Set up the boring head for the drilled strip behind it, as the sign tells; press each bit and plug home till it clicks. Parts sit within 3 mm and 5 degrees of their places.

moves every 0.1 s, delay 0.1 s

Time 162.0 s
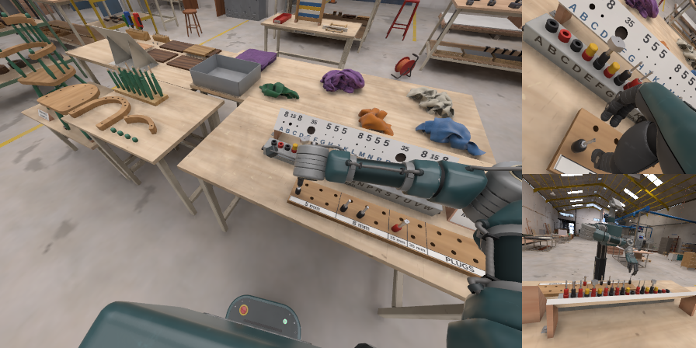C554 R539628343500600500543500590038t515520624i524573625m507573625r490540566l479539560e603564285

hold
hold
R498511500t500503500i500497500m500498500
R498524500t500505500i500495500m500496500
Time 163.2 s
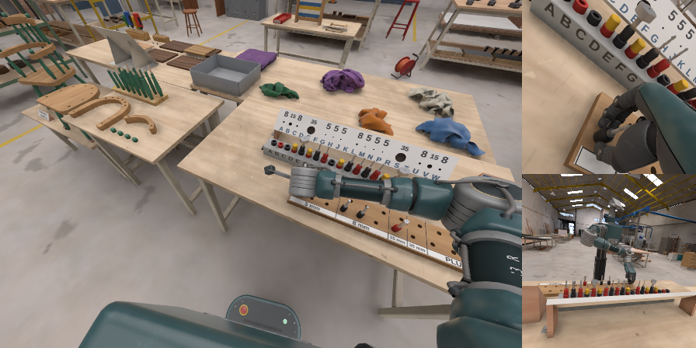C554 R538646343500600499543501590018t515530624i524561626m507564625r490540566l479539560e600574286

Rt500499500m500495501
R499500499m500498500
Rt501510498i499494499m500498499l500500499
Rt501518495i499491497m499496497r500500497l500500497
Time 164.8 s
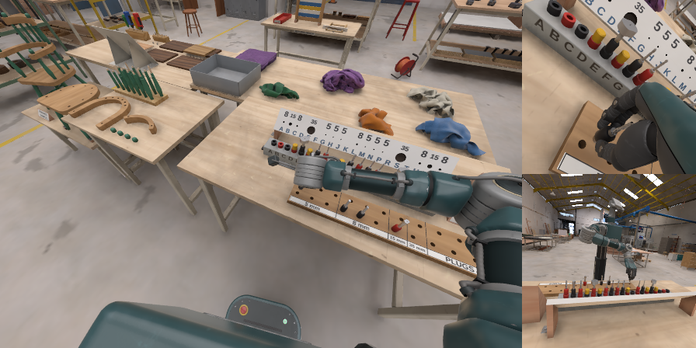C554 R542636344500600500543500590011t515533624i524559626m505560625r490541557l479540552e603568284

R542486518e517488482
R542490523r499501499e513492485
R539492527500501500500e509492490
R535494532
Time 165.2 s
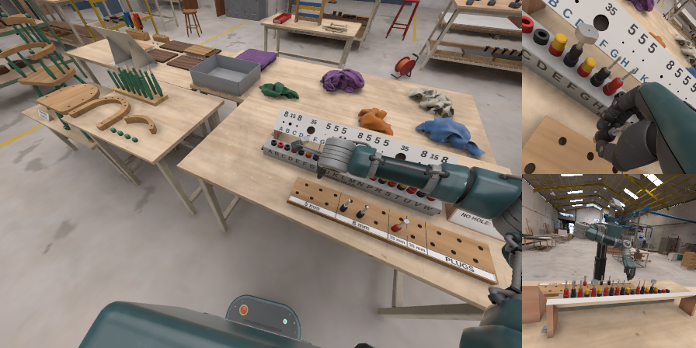C554 R558630352500600499544501590011t514533624i524558626m505560625r490542556l478541551e610563277

R530497535501501499500
R523499534
R516500529500501500500
R510500520500501500500
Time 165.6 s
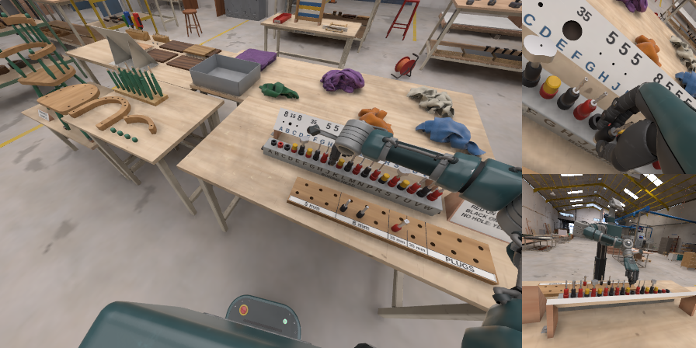C554 R570629364500600500546500589011t514533624i524558626m505560625r490542556l478541551e609562278

R506500513
hold
R500499501
hold
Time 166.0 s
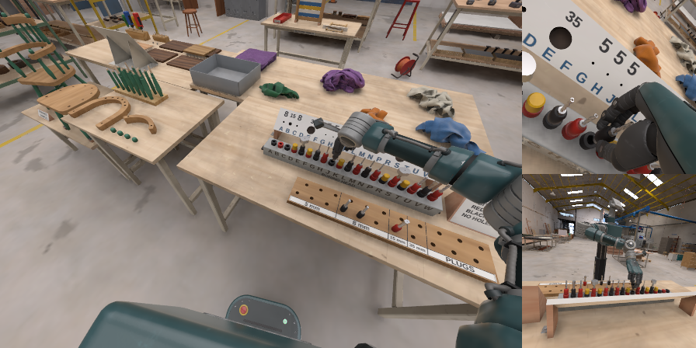C554 R575629372500600499546501589011t514533624i524558626m505560625r490542556l478541551e607562280

hold
R498500499501501500500t505524491i497486494m500490495r500501500
R496502499503500500500t505525490m500489495
R496503498503500500500t505526490i496484494m500488495
R498504498502500500500i496485494e500500500
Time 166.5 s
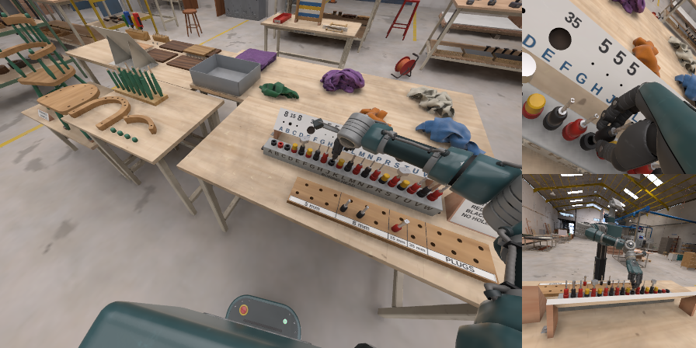C554 R575629372500600501547499589010t515533624i525557625m506560625r490542556l478541551e607563280

R499504499
R499505500
R498505499
R499505499
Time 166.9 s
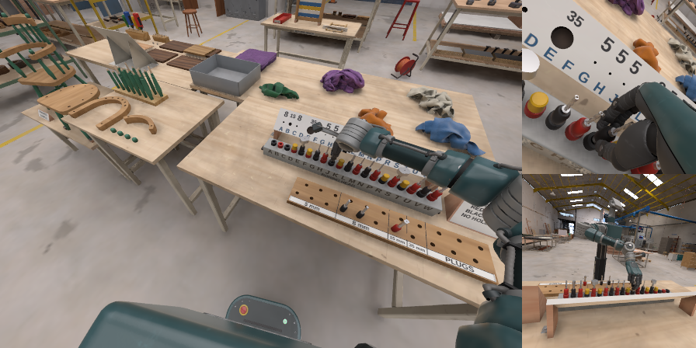C554 R574632372500600503547498588010t515533624i524557626m506559625r490543556l478541551e607564280

R499505499
R499507499
R498508499
R499509499
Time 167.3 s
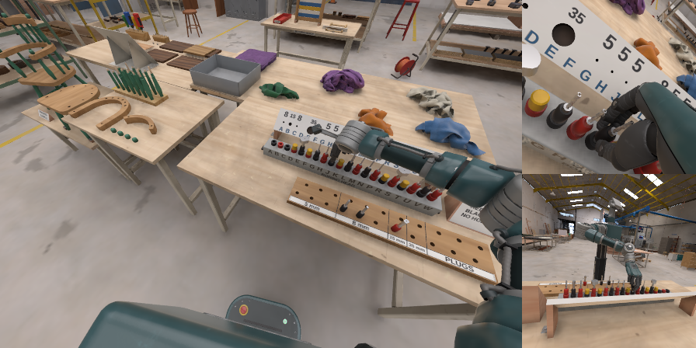C553 R575634372500600503547497588010t515533624i524557626m506559625r490543556l478541551e607565280

R499509499
R499511499
R499513499
R499514498
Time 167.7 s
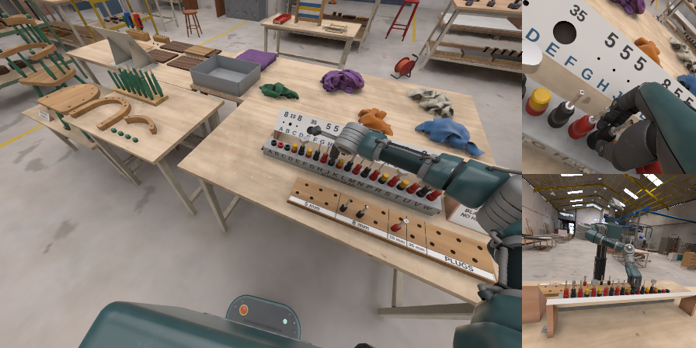C553 R575635373500600504547497588010t515533624i524557625m506559625r490543556l478541551e607566281

hold
hold
R499504499t503515495i498492497m500494497
R499499499t500501500i500499500m500499500
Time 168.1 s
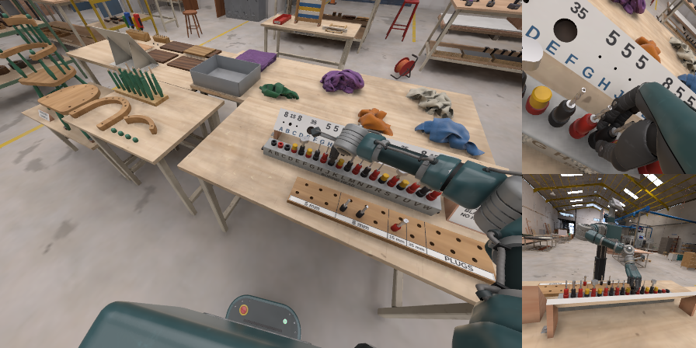C553 R575636373500600504547497588010t515533624i524556625m506559624r490543556l478541551e607566282

R499498499t500499500i500501500m500501500
Rt500499500i500502500m500502500
R498497499t500499500i500502500m500503500
R498494499t500498500i500503500m500503500
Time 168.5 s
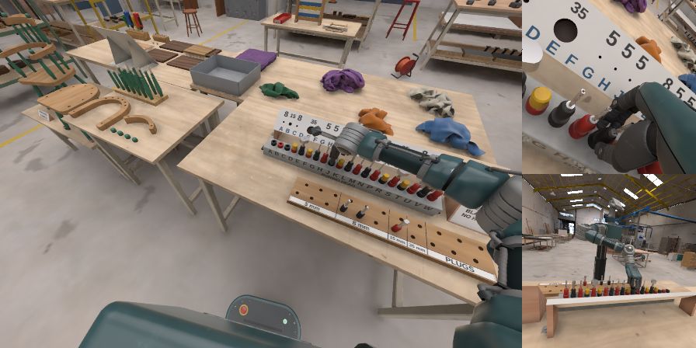C554 R574635372500600503547498588015t514530625i524558625m506561625r490543556l478541551e607566280

R498488499t500493499i500511499m500508500r500498502l500499501
R499481499t501490500i499514500m500511501r500499504l501498505
R499472499t501493500l500499504e503484499
R499465497m500504500r500499506l501498504
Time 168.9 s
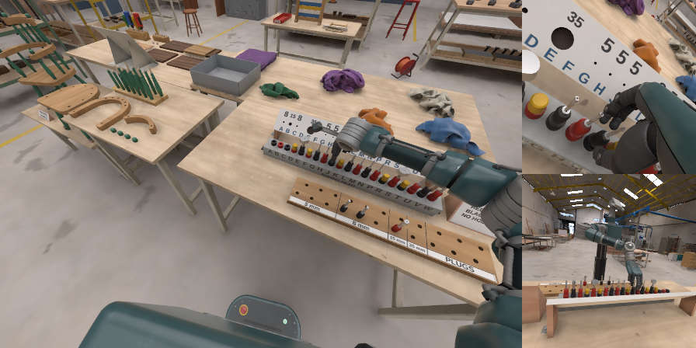C554 R574630372500600503547498588033t515522624i524570625m506570625r490541559l478540553e607564280

R501459489499499500500i500501500l500499504
R504459479r500499505l501500504
R508474466r500500502
R511493455r500500502l501500502
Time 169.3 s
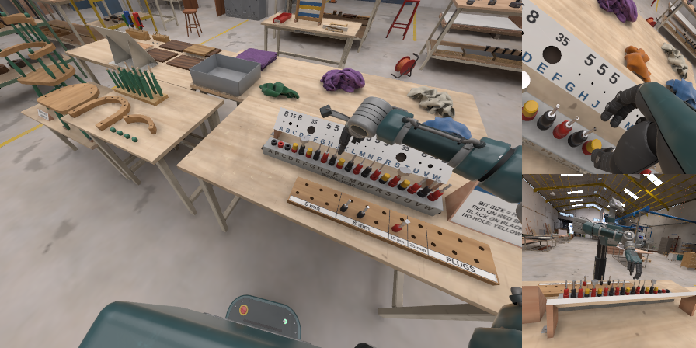C554 R576614367500600503546498589037t515521624i524573625m506572625r490540565l479539558e611556276

R512508450l500500501e522501463
R512514450499499499500e521501460
R512516451
R512517451
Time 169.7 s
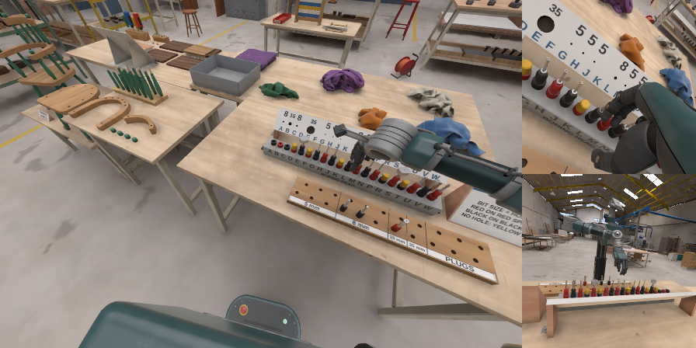C553 R581617347500600502545498589037t515520624i524573625m506572625r490540566l478539560e620556261

R512516451
R511516451499499500500
R510514458
R508513466
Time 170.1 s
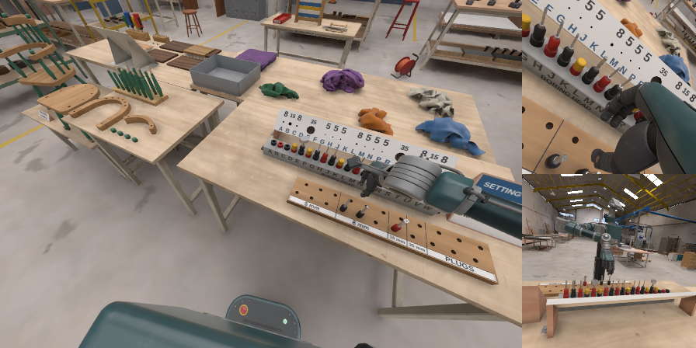C553 R585624328500600501544499590037t515520624i524573625m506572625r490540566l478539560e626558243

R505510477499500500500
R503508485
R500504493499499499500
hold
